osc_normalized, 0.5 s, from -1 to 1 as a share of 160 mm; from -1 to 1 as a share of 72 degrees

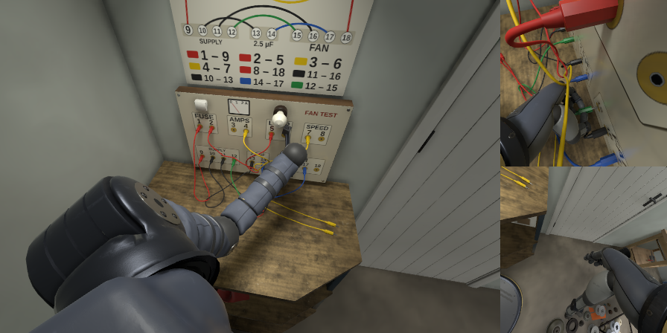R 360 -193 160, -14 -6 -99, 98 10 -14, 96, tips 15 -12 123, 21 106 124, 4 106 125, -13 107 122, -28 104 102. L 578 428 88, 60 2 -80, 59 -68 42, 1, tips 17 -35 106, 18 -57 108, 7 -45 63, -10 -43 56, -22 -41 51. Base. Head 49 46. Camera 103 61 729, 46 53 -72, 76 -65 0

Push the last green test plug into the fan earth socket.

[0.000, 0.000, 0.000, 0.000, 0.000, 0.000, -1.00, 0.000, 0.000, 0.000, 0.000, 0.000, 0.000, 0.000, 0.000, 0.000, 0.000, 0.000, 0.000, 0.000, 0.000, 0.000, 0.032, 0.022, 0.018, 0.003, -0.012, 0.007, 1.00, 0.000, 0.000, 0.000, 0.002, 0.005, -0.006, 0.000, 0.000, 0.000, 0.000, 0.000, 0.000, 0.000, 0.000, 0.000, 0.000, 0.000, 0.000, 0.000, 0.000]
